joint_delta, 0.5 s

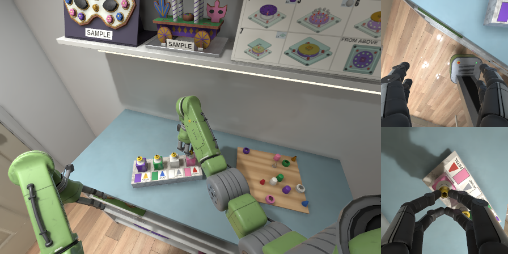R joints -12 18 49 43 126 143 -4, 591 -83 147, -1 3 -100, -77 64 3, 10, tips 19 -12 147, 18 14 147, -18 5 144, -18 -7 144. L joints 23 -37 89 66 73 -163 140, 396 334 166, 0 0 -100, 0 -100 0, 126, tips 18 74 147, 18 -74 147, -18 -74 147, -18 74 147. Torso joints 801. Base. Head -10 45. Camera 114 -13 780, 70 -12 -71, -17 -99 0

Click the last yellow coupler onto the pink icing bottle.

R500499491505506491506490t500510496i500485494m500494497r500505497 L500500499501500500500500 B500500500
